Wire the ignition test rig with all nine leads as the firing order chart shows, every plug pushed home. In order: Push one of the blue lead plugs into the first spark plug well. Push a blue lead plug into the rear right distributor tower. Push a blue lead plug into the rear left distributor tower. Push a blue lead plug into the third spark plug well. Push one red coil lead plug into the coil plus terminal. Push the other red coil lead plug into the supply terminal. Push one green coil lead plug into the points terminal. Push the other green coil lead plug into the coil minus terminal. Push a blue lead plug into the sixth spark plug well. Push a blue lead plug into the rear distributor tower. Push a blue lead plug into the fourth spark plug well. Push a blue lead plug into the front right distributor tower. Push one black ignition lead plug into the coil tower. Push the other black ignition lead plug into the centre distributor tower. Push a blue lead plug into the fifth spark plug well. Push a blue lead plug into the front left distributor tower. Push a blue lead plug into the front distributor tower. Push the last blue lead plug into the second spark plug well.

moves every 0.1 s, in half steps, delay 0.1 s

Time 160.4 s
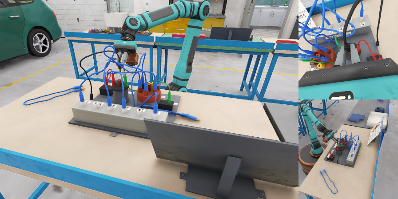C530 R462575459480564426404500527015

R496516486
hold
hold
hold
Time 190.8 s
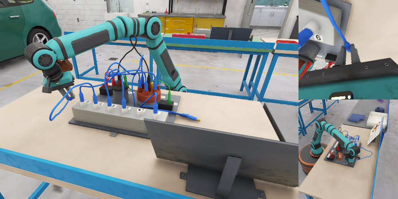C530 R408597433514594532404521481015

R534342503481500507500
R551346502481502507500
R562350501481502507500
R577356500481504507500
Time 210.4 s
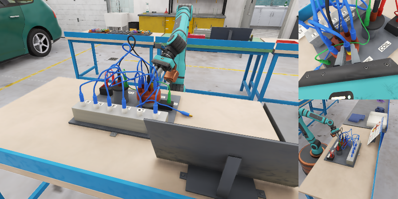C530 R500590458444561444430500571015

R498534499507500495500
R500518500505500497500
R500506500504500498500
R499500502
R499494502501500498500
hold
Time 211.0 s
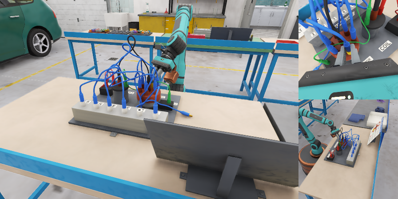C530 R500590458444561445430500571015

hold
R502494501500500500510
R502494501500500500508
hold
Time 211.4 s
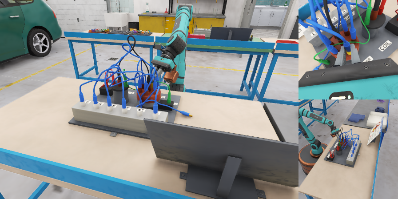C530 R500590458444562445430500571016

hold
R502496504
R511486512
R525470527
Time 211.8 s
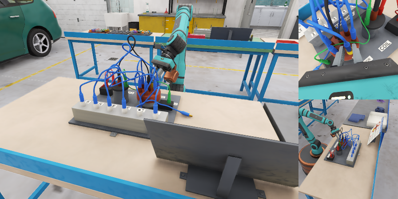C530 R500589458444562445430500571023

R546444548
R563422565501500498500
R572402573505500494500
R572390570512502489512
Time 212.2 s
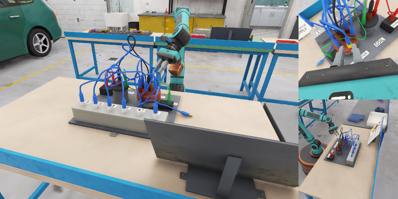C530 R509579466444562445430500571023

R557390547521506479500
R542402518530512468500
R534440479534526458500
R535478453532538454500
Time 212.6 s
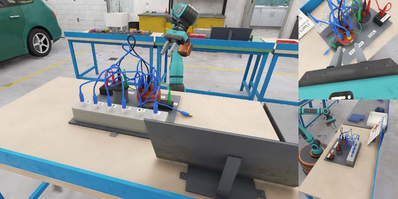C530 R518561474452576456433500574035

R538514435526550454500
R540532429522554453500
R541542427516558453500
R541546427511558454500
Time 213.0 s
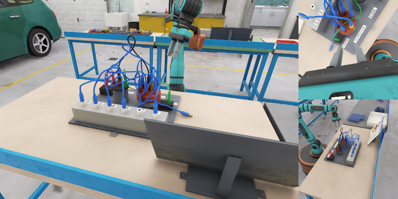C530 R525563463467593481458503591035

R540548429507558456500
R540548429502558454500
R540548429497558455500
R540550429492558454500
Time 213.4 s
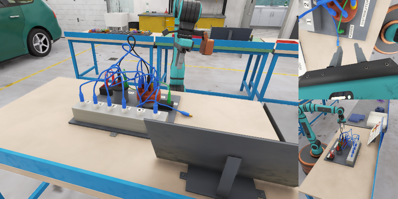C530 R532572450490599493495506600035

R539556428488558456500
R537564429484558457500
R536582431480558459500
R533598434477556462500
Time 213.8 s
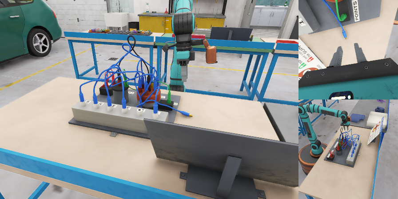C530 R539582437513598486533509594035

R526614448479546472500
R516620463484532481500
R507606482489518491500
R501580493
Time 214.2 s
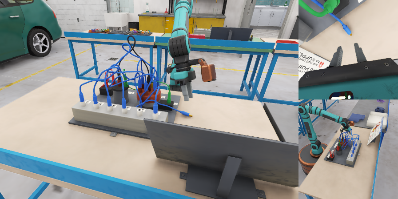C530 R543602428523593471558511581035

R500542500
hold
R500502503
hold
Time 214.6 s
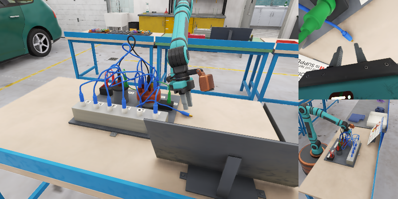C530 R543610427524592469560512579035

hold
R499510502
R499524502500498500500
R496536502
R495540503
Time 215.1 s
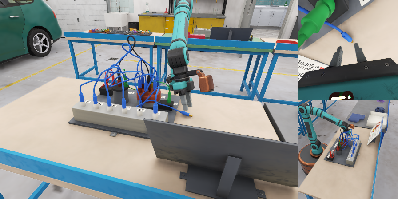C530 R543613427524592469559512580035

R495536503498498499500
R493530505
R495518503
R497506503500500500500
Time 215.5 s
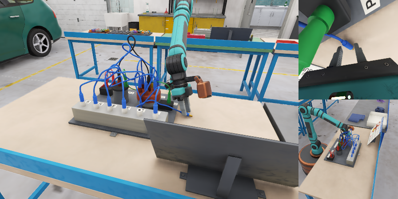C530 R542619427524592469558512580035

hold
R502498501500500500465
hold
hold
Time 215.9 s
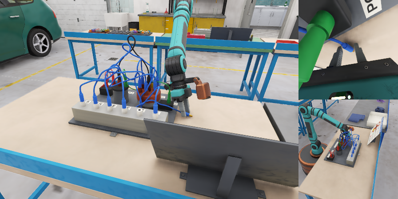C530 R542620427525592469558512580023

hold
hold
hold
hold
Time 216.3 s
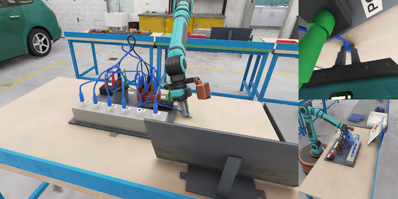C530 R542620427525592469558512580015

hold
R504478498503506503500
R508456494508508507500
R509418487517506514500
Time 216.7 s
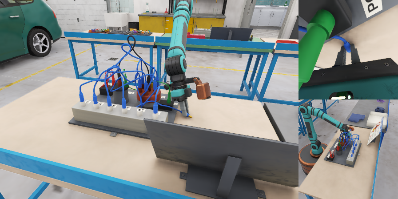C530 R542620427524592469559512580015

R502390483524500521500
R488364477529488530500
R474354475534476537500
R461354475534462543500
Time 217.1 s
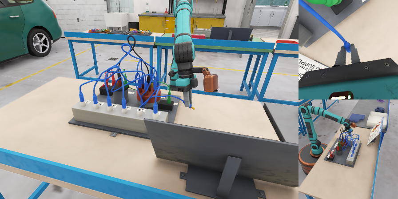C530 R542600424511598483556508582015

R448358474533454547500
R440372475529450549500
R431386473522448551500
R424408472518448553500
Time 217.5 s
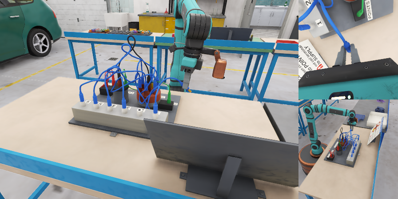C530 R533576419485599502530503595015

R415424469511446554500
R407442467506444555500
R401458462500442552500
R396478461494442553500
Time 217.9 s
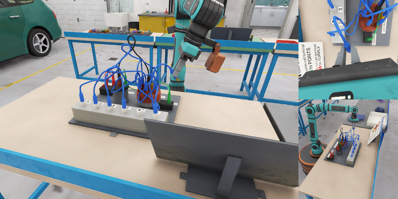C530 R520564414458591500501501600015

R393498458490442552500
R391528459484444549500
R396558458482446545500
R417594465484456537500
